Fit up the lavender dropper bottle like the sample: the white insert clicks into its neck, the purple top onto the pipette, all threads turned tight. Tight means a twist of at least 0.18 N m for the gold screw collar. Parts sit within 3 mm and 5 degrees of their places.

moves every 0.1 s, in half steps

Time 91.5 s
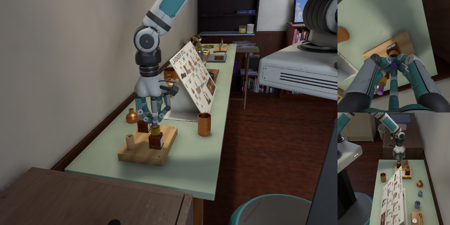C526 R483586426500600500401500512012t500485646i515495646m509512646r493511646l488497646e556452435

R504486500
R504490500
hold
hold
hold
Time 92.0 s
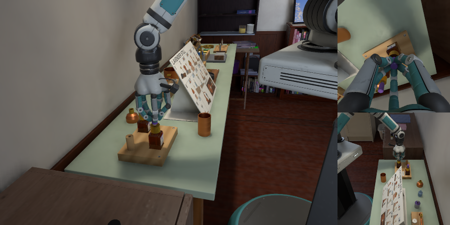C526 R484584426500600500401500512012t500485646i515495646m509512646r493511646l488497646e557451435

R502504500t500511494i485505491m491487491r508488491l515505491
R502508500t500499500i499500500m500499500r500499500l501500500
R502506500i501500500m500501500r500501500l499500500
R502496500
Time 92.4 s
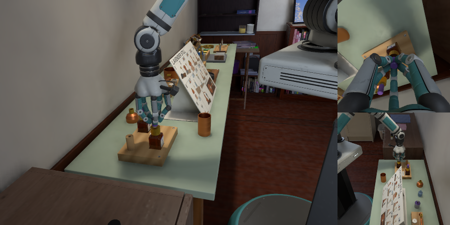C526 R484586426500600500401500512017t500483647i517494647m510514647r492512647l486496647e556452435

R504478500t500500499i500500499m500500499r500500499l500500499
R506462500500500502500t500499499i500500499m500500499r500500499l500500499
R516450502498500506500t500495499i504499499m503503499r497503499l496498499
R528446502498500514500t500491500i509497500m506507500r493508500l489496500
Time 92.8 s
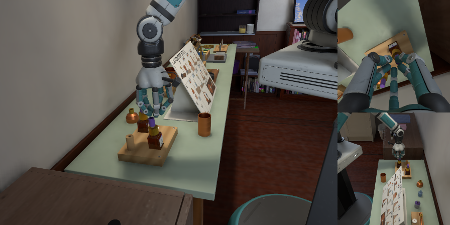C526 R485578426497600499401497513021t500480646i519494646m511515646r491514645l484495646e560447435

R534446504496500528500t500489500i511496500m507509500r492510500l487495500
R536450504494500542500t500489501i511496501m507510501r492511501l487495501
R532456504494500550500t500489501i511497501m507510501r492510501l488496501
R530464504494500552500t500493500i507498500m505507500
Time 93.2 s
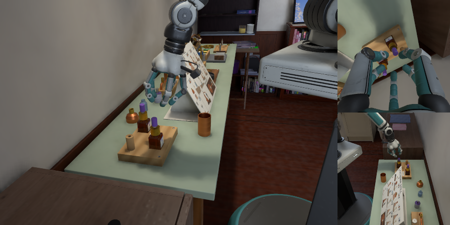C526 R491568427466594496407467513050t500466647i532490647m519527647r481526646l469490647e578435438

R524470502494500550500t500497500
R520476502494500548500r499502500
R516480500494500538500
R514482504498500526500
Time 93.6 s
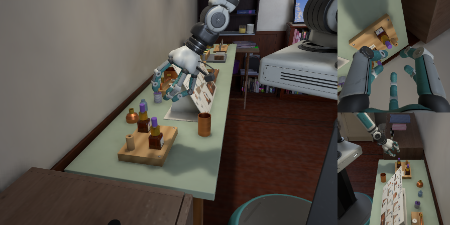C526 R494563427439579493421440515055t500464647i534489646m521529646r479529647l466489647e589430439

R508486502
R506492502500500504500l500500499
hold
hold
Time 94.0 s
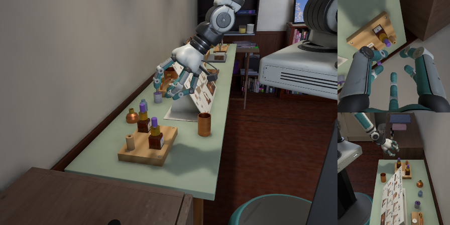C526 R495561427436577493423437515056t500464647i534489646m521529646r479529647l466489646e592429439

hold
hold
hold
hold
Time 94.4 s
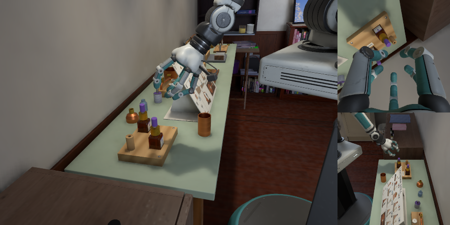C526 R495562427436577493423438515056t500464647i534489646m521529646r479529647l466489646e591429439

hold
hold
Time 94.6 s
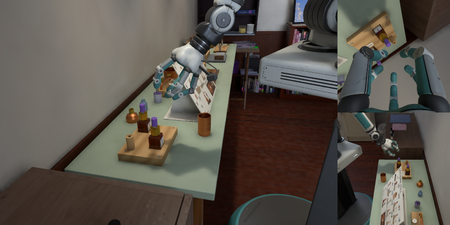C526 R495562427436577493423438515056t500464647i534489646m521529646r479529647l466489646e591429439

hold
hold
R502498502
done
